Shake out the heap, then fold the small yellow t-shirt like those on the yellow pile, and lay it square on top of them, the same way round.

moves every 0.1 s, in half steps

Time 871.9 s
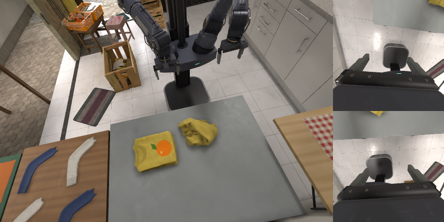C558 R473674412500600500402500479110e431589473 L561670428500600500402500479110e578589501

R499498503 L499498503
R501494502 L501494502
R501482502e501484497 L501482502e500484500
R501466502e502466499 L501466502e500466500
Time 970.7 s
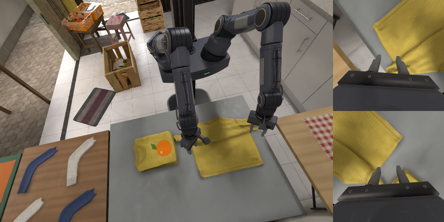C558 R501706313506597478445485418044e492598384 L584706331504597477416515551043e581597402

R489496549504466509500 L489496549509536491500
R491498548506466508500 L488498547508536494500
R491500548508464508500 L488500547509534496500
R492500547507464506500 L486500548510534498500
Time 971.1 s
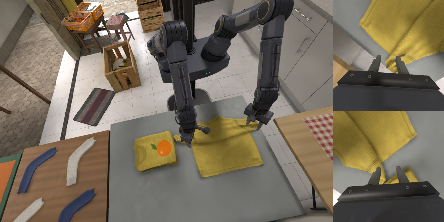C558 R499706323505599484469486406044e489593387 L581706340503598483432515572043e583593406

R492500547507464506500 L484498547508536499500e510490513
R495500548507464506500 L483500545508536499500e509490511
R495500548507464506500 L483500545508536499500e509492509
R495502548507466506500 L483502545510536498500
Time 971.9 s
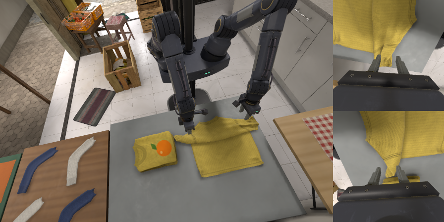C558 R498707342503600496520496402044e483587390 L574707358499600495477505597043e586589411

R500506548507466506500 L480506544508534499500
R500504539504472505500 L484506538508528499500
R500504529503480503500 L488504527506520499500
R498502516503490501500 L491502515502510499500
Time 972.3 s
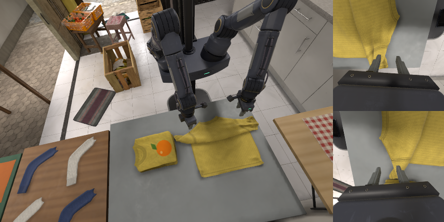C558 R498709349500600500538500407044e482585391 L571708365500600500495500600043e587588412

R499500507 L496500506500504500500
hold
hold
R508514503500496500500 L489514500500502500500
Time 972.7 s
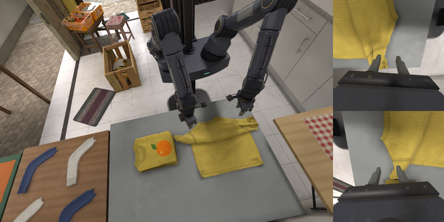C558 R498709349500600500538500408044e482585391 L571709365500600500496500600043e587588412

R519532503500492500497 L479532498500508500500
R530552504500486500500e533538476 L468550497500512500500
R535560504500482500500e538546472 L463558495499516498497
R532560508500478500497 L466560498500516500500
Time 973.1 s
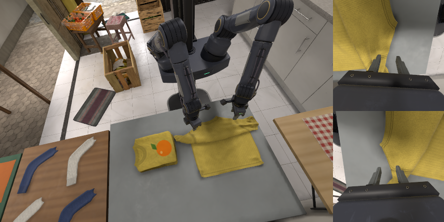C558 R504720350500600500548501412041e488592387 L564720364500600500506500600043e583594405

R524550505499480498500 L473550499500516500500
R515540504499486498500 L485542500500512500500
R505532502498492501500 L494534501500508500500
R501528502498496501500 L498528501498504501500
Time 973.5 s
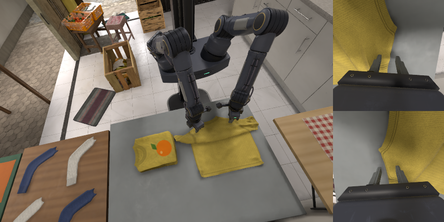C558 R507728350500600500556500417041e491599383 L562728364500600500513500599040e580601399

R499524503500498500500 L501522502
R498514501 L499514503
R499508503
L501504502
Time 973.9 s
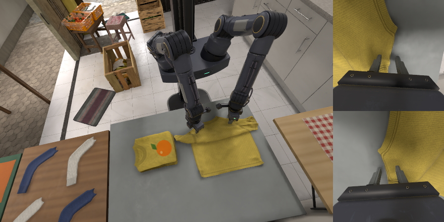C558 R507730350500600499556499417040e491601382 L562730364500600499513501599040e580603398

hold
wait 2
R499508503503500501495 L499504503502500499495
hold
hold
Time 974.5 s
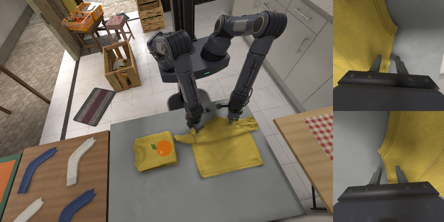C558 R507730350500600499556499417040e492601382 L562731364500600499513501599040e580603398

hold
R496506506
hold
R496506506503500501495 L500502504502500499495
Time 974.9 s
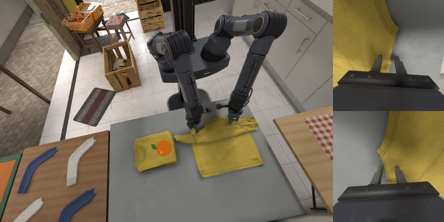C558 R507730350501600499556499417031e492601382 L562731363500600499513501599030e580603398

hold
hold
R496506506503500501494 L500502504503500501495
hold
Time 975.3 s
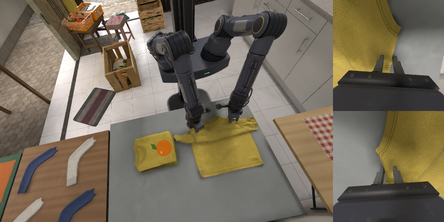C558 R507730350501600499557499418025e491601381 L562731364500600499514501599025e580603398

L502502504
R497504503
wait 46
R497504503503500501495 L500502504502500499494
hold
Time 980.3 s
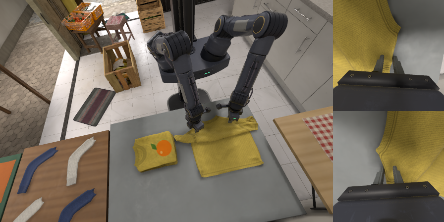C558 R507730350501600499557499418025e491601381 L562731364499600499514501599025e580603398

hold
hold
hold
hold
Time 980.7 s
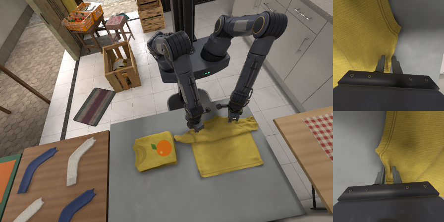C558 R507731350501600500557499418020e491601381 L562731364500600500514501599019e580603398

R497502503501502502495 L502502504500500500495
hold
hold
R497502503500500500495 L500502504502500499495
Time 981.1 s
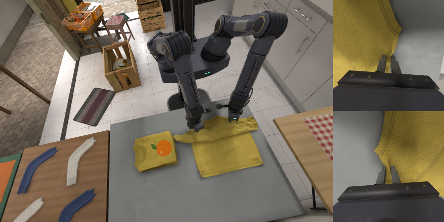C558 R507731350500600500556500417015e492601381 L562731364499600499514501599015e580603398

hold
hold
R497502503503500501497
R497502503503500501497 L499502503502500499497
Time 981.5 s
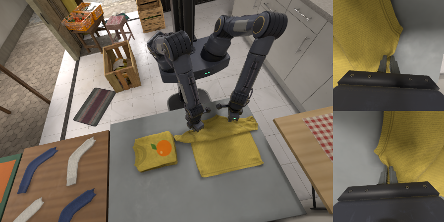C558 R507731350500600500556500417005e491601381 L562731364500600499514501599010e580603398

hold
hold
R497502503500500500495 L502502504500500500495
hold
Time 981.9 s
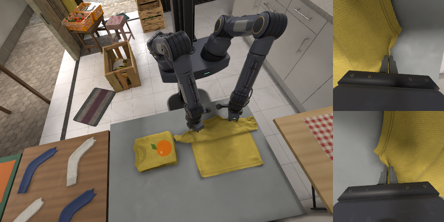C558 R507731350500600500556500417005e491601381 L562731364500600500514500599002e580603398

hold
hold
hold
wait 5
R497490503498500501500 L500488504499500498500
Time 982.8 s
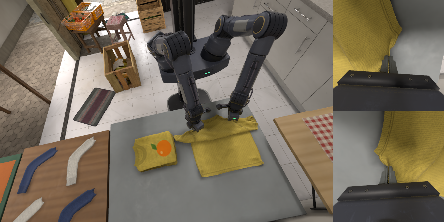C558 R507731350501600500556500417002e491601381 L562731364500600500514500599002e580603398

R498474505 L500474504497500499500
R499456507496500500500 L500454504495500498500
R499442507493500499500 L501442506493500499500
R498436505493502499500 L502436504493500499500
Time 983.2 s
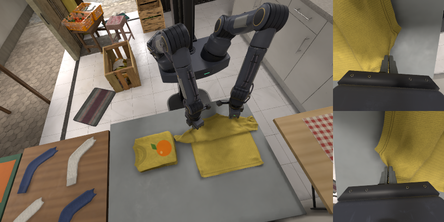C558 R507723351501600497556497418002e490595386 L562723364501600496514504599002e580596403

R499434503493502499500 L501436502495498498500
R500436500495502498500e491456539 L500436500495498498500
R500436500495502498500e491460539 L500436500495498498500
R500436500495504498500e487460539 L503436501493500499500
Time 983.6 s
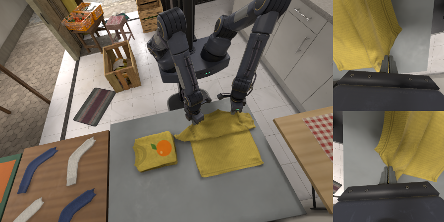C558 R507710351502600492555493417002e487585394 L562710364502600492512507599002e580587411

R501436502495504498500 L503436501
R500436500495504498500 L502434499496498500500
R502436499494504501500 L501436497496498500500
R502436499494502501500 L501436497493498499500
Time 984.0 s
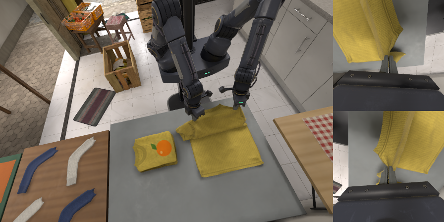C558 R507696351503599488553489416002e484577402 L563696364502599489512511599002e582580420

R503436501495502498500 L502436499493498499500
R502436499495504498500 L503436497495498498500
R502438499495504498500 L503438497495498498500
R502450499 L503450497
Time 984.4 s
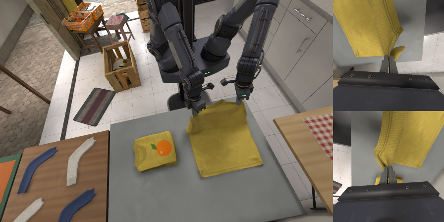C558 R508683350503599485551485415002e479571410 L563683363504599485510515598002e583575428

R501462502497502499500 L501462497496500500500
R501480502 L501480497
R500492500
hold
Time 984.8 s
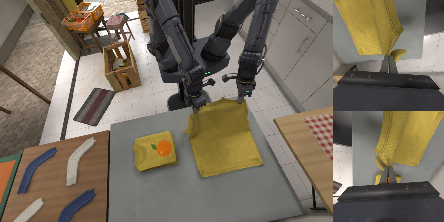C558 R508678350504599484550484415002e477570413 L564678362504598483510517598002e584573431

L499498503
hold
hold
hold
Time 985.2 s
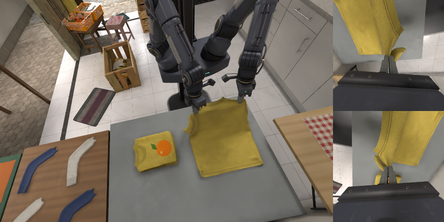C558 R508678350504599484550484415002e477570413 L564678362504598483510517598002e584573431

hold
hold
hold
hold
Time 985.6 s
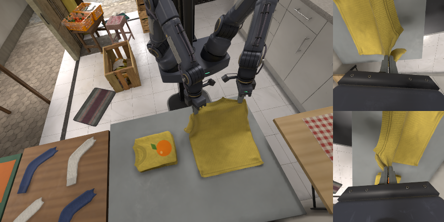C558 R508678350504599484550484415002e478570413 L564678362504598483510517598002e584573431

hold
R499498503
hold
hold
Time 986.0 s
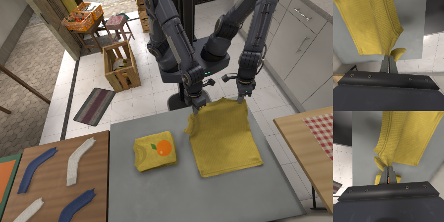C558 R508678350504599484550484415002e477570413 L564678362504598483510517598002e584573431

hold
hold
hold
hold
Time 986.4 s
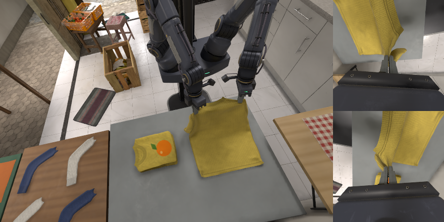C558 R508678350504599484550484415002e477570413 L564678362504598483510517598002e584573431

hold
hold
hold
hold
hold
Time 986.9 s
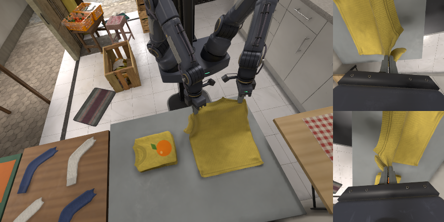C558 R508678350504599484550484415002e477570413 L564678362504598483510517598002e584573431

hold
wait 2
R499500503497508499500 L499500503499492498500
R498502505496516500500 L500502504497484499500
R497502508495526502500 L499502507497474497500
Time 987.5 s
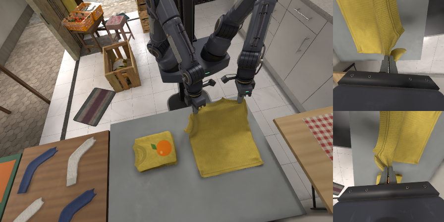C558 R508679350502598482544482412002e478569414 L564679363505598482503517598002e583573431

R498502510495534502500 L500502509496466495500
R498504510495538502500e542502521 L498504510496462495500
R498504510495538502500e544504520 L498504510496462495500
R498504510495538502500e544506520 L498504510496462495500
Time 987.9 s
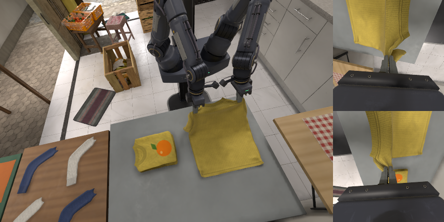C558 R507680352495597478520479404002e486570418 L564680364513597482478521595002e577572431

R496504511495538502500e541508519 L499504512496462495500
R494504511495538502500e541508519 L499504512496462495500
R496504511495538502500e540510517 L499504512496462495500
R496504511495538502500e542512516 L498504510497462497500
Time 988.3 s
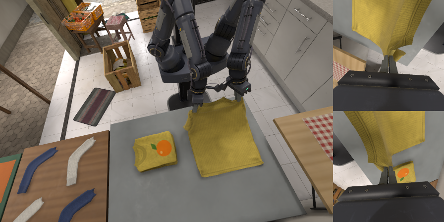C558 R507681354489597477496476403002e494571422 L563681366520597483457524587002e571571430

R496504511495538502500e540514517 L498504510497462497500
R498504510495538502500e540514517 L498502510496462495500
R496504511495536502500e540516515 L499504512496464495500
R497502508496530502500e532514512 L498504510497470497500
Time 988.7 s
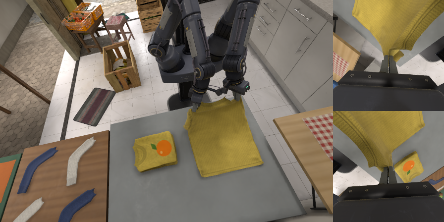C558 R506682356480595477469472409002e502574426 L563682368527595487434528570002e566571429

R497502508496522502500 L499502507497478497500
R498502505498512501500 L498500505499486498500
hold
R498498501
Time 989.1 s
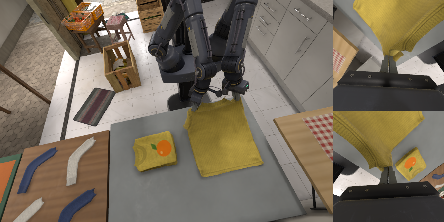C558 R506682356478595478463471412002e505575427 L563682368529595489429529564002e563571428

hold
hold
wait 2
R496504502500494496500 L502502504499506503500
R495510502503488492500 L503508503499514507500
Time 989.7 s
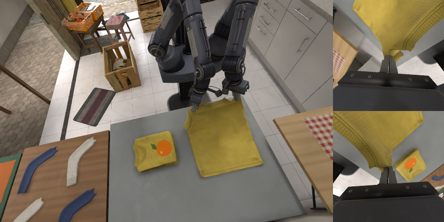C558 R506683356481596478465472411002e504575427 L563683369527595488431528566002e564571428

R493514503506478489500 L506514504499522513500
R495518502506472484500 L504518505498528516500
R495520502507468482500 L502520505497532519500
R495520504507468482500 L499520507499532518500
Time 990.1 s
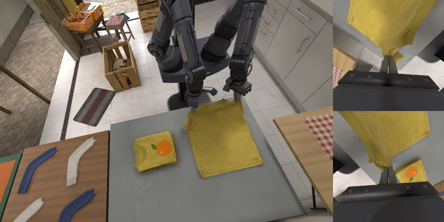C558 R505687356495598480481480404002e493572420 L564687369513598483442521579002e572572429

R499520507508468483500 L498520505500532520500
R501520508505468482500 L497520508500532520500
R502520510507468482500 L496520506500532520500
R502518510507468482500 L492518508499532518500
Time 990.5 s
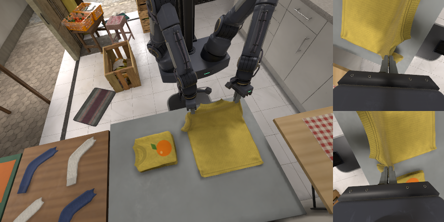C558 R505691358510598485498485401002e480571411 L563691370498598482457515589002e583574429

R505518511507470482500 L490518507497532519500
R512518512505472482500 L484518507497528519500
R530516517505476482500 L466518502496524519500
R547514523504478481500 L447516499496522519500
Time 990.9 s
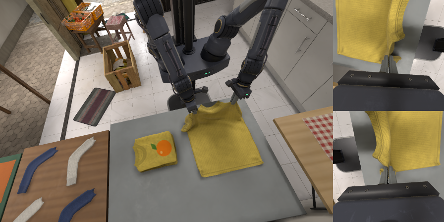C558 R510695360526596493518488402002e468574402 L558695371479596482476512596002e593579428

R557516525504480481500 L436516500496520519500
R553520527505482482500 L439518501497518519500
R535524524502486486500 L457524506498514514500
R517528523502492490500 L475528513497510508500
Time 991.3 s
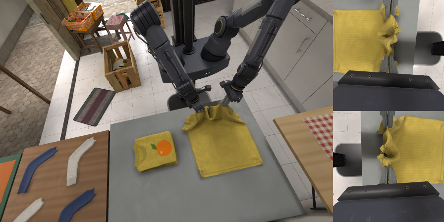C558 R519700365537593499528488405002e465579395 L548700371466593484485512598002e598585422

R502536525500496496500 L486536522
R496538526 L491540524
R495536524 L495538524
R497528519 L497528519
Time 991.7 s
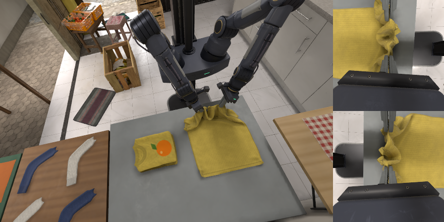C558 R519708370538592500528488405002e464584390 L546708375465592484487513598002e597588418

R497516512 L497514512
L498504505
R498498501500498500500
hold
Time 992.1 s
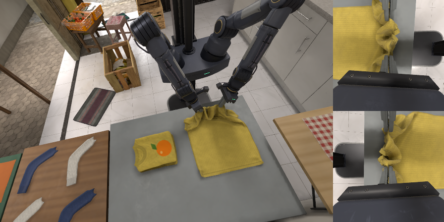C558 R518709370538592500529488405002e464585389 L546709376466592484487513598002e597589417

hold
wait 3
R499508507 L498506505500502500500
R497516512498498501500 L499514512
R495524518499496503500 L497524519499504498500
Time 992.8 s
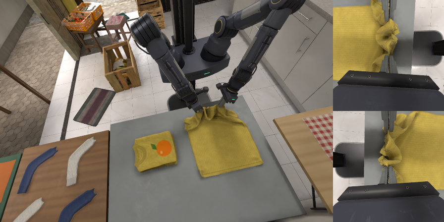C558 R518710371538592500529488405002e464586387 L546710377465592484487512598002e597590416

R492530521497496503500 L497530523498504496500
R488532523497496503500 L498532525500504496500
R488530523497496503500 L502532525499504494500
R485526520497494508500 L506526524500506491500
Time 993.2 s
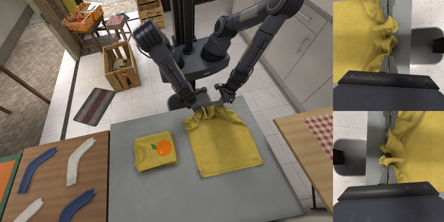C558 R516717375536593499532487406002e466590384 L546717381468593484490513599002e592592412

R480526520497492512500 L510524526503508488500
R472522517497492517500 L518522527503508483500
R463520514496492521500 L526520528504508479500
R457518512497492523500 L531518530505508478500
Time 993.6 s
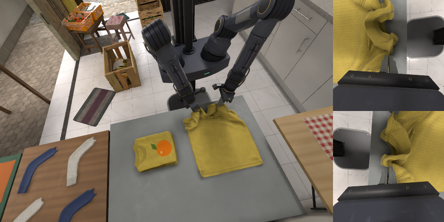C558 R511722378525597499539489409002e475590385 L549722387478597488497512599002e582591408

R458518514497490523500 L531518530507510477500
R463520516498488525500 L529522531509512476500
R467522519499488527500 L522522530512512477500
R474520516502490523500 L516518526513510479500
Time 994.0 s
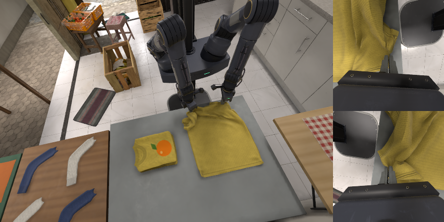C558 R503726382508600499547495412002e490590389 L555726393493600496506505600002e568591405

R482514513501492517500 L511514519509506485500
R491506509500496511500 L504508514505504491500
L501502506
hold
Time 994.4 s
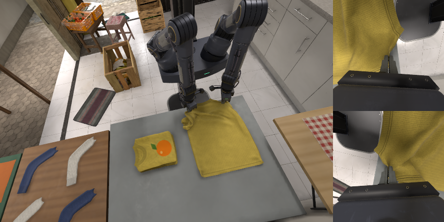C558 R501728383500600500550500414002e497592392 L557728395500600500510500600002e562592404

hold
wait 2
R498502501 L501502502
R498504501 L501504502
R501506502 L499504503
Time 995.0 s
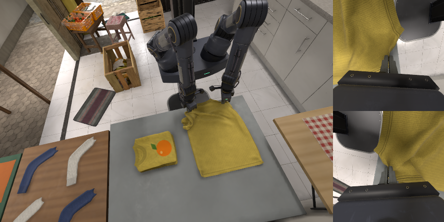C558 R501729383500600500550500414002e497592392 L557729395500600500510500600002e562592403

R501506502 L499504503
hold
hold
hold
R499500503500500500524 L498500501500500500524
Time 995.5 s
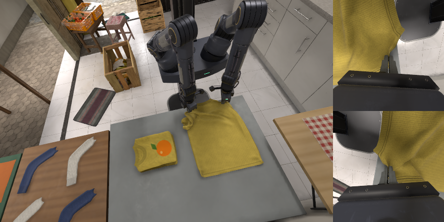C558 R501730383500600500550500414002e498593391 L557730395500600500510500600002e561593403

hold
hold
hold
hold
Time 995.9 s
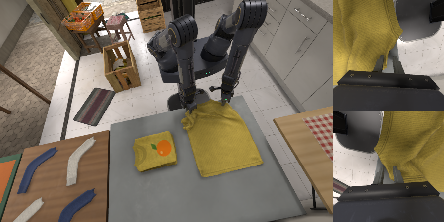C558 R501730383500600500550500414026e498593391 L557730395500600500510500600026e561593403

hold
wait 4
R498482501500500500503 L501484502500500500503
R498462501500500500508 L503466503500500500507
R496444502e481452537 L504450505
